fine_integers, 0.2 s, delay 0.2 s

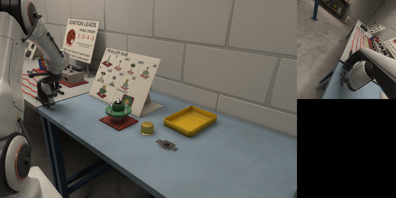R 397 614 21, 0 0 -100, 1 100 0, 38, tips 21 37 177, 33 96 178, 9 96 178, -14 57 94, -31 55 85. Camera 28 -462 492, 66 64 -39, 71 -71 2
39749,61395,2121,79,31400,-56,3822,2122,3675,17672,3347,9603,17809,896,9649,17760,-1379,5724,9382,-3055,5523,8474

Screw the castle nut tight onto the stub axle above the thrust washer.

39731,61386,1991,78,31399,-45,2423,2123,4485,17693,3350,8743,17816,894,8950,17762,-1431,5725,9381,-2985,5514,8459
